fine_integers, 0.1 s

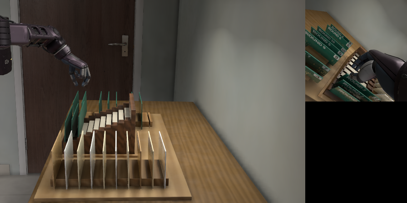R 429 -187 213, 5 1 -100, 100 1 5, 12, tips 13 27 104, 20 52 105, 5 52 106, -8 34 55, -18 33 49. Base. Camera 567 -1555 521, 10 96 -26, 100 -9 4
42927,-18661,21259,21944,22091,577,1234,1276,2713,10430,1965,5197,10529,539,5218,10563,-804,3360,5466,-1769,3279,4908,0,0,0

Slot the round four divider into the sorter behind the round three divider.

41978,-13116,20793,22083,22226,201,1268,1295,2705,10426,1945,5204,10539,537,5226,10561,-808,3372,5523,-1777,3288,5014,-3,-16,0
